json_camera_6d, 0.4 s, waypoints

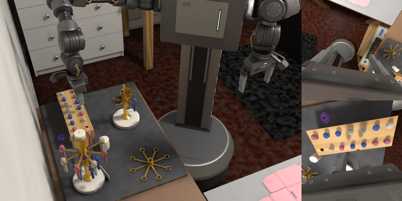R -303 -5 1464, 1 74 67, -47 -59 66, 30. L 383 -62 1266, 0 74 67, -88 32 -35, 110. Base. Camera 1116, 0 -74 -67
{"right": {"position": [-0.303, -0.005, 1.464], "rotation": [-0.885, 0.320, -0.338, -0.465, -0.593, 0.657], "gripper": 0.030}, "left": {"position": [0.383, -0.062, 1.266], "rotation": [0.467, 0.593, -0.656, -0.884, 0.315, -0.345], "gripper": 0.110}, "base": [0.000, 0.000, 0.000]}

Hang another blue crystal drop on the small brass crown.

{"right": {"position": [-0.313, 0.008, 1.476], "rotation": [-0.885, 0.316, -0.341, -0.465, -0.593, 0.658], "gripper": 0.030}, "left": {"position": [0.383, -0.062, 1.266], "rotation": [0.467, 0.593, -0.656, -0.884, 0.315, -0.345], "gripper": 0.110}, "base": [0.000, 0.000, 0.000]}
